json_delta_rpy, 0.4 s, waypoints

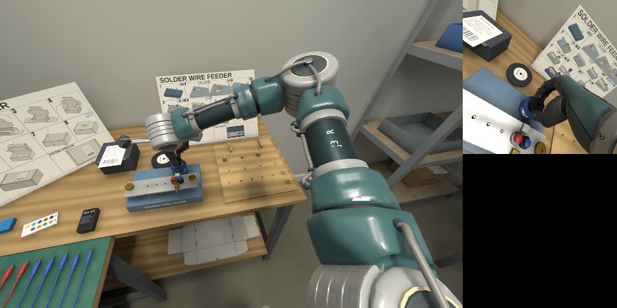R 593 -105 104, 0 0 -100, 94 -33 0, 24, tips 15 27 124, 24 64 125, 7 67 125, -10 42 56, -22 42 51. Base. Head -31 44. Camera 124 -46 553, 61 -37 -70, -52 -86 0

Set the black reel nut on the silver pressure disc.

{"arm": {"position": {"x": -0.7, "y": 0.6, "z": -0.6}, "rotation": {"roll": -0.1, "pitch": 0.0, "yaw": -48.4}, "grip": 0.10, "thumb": {"thumb_x": 2.0, "thumb_y": 15.1, "thumb_z": -4.0}, "index": {"index_x": -2.0, "index_y": -8.5, "index_z": -2.2}, "middle": {"middle_x": -0.4, "middle_y": -7.9, "middle_z": -2.5}, "ring": {"ring_x": 0.2, "ring_y": -0.1, "ring_z": 0.2}, "little": {"little_x": 0.4, "little_y": 0.0, "little_z": -0.2}}, "head": {"pan": 0.1, "tilt": 0.0}}
